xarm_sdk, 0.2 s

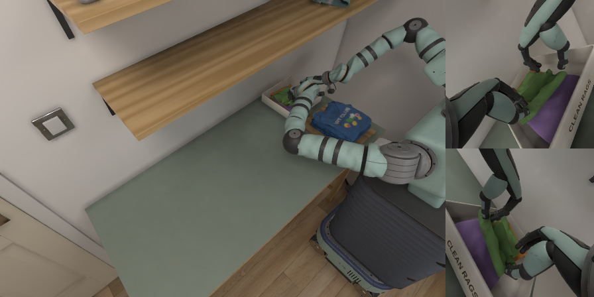R 642 -60 858, 25 6 -97, 92 30 25, 35, tips 13 15 105, 18 63 105, 3 63 105. L 643 39 856, 14 -7 -99, -92 35 -16, 0, tips 14 -33 103, 18 -45 105, 4 -47 104. Base. Camera 63 871 1720, 52 -34 -78, -62 -78 -7
right.set_servo_cartesian([642.2, -59.7, 857.8, 165.4, 1.3, 108.0])
right.set_gripper_position(374)
right.move_thumb(12.8, 15.3, 104.6)
right.move_index(17.7, 63.4, 105.2)
right.move_middle(3.0, 63.4, 104.9)
left.set_servo_cartesian([643.5, 38.7, 855.8, -170.9, -0.9, -111.0])
left.set_gripper_position(2)
left.move_thumb(13.6, -33.2, 103.3)
left.move_index(18.0, -45.0, 104.8)
left.move_middle(3.9, -47.0, 104.5)
base.move(0.0, 0.0, 0.0)

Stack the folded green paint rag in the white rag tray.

right.set_servo_cartesian([642.2, -59.6, 857.7, 165.4, 1.3, 108.0])
right.set_gripper_position(378)
right.move_thumb(12.9, 14.9, 104.6)
right.move_index(17.4, 63.8, 105.2)
right.move_middle(3.0, 63.2, 105.1)
left.set_servo_cartesian([645.7, 39.9, 861.1, -171.2, -0.5, -111.0])
left.set_gripper_position(0)
left.move_thumb(13.6, -42.5, 99.9)
left.move_index(17.2, -37.3, 101.7)
left.move_middle(4.0, -44.9, 103.3)
base.move(0.0, -0.2, 0.0)
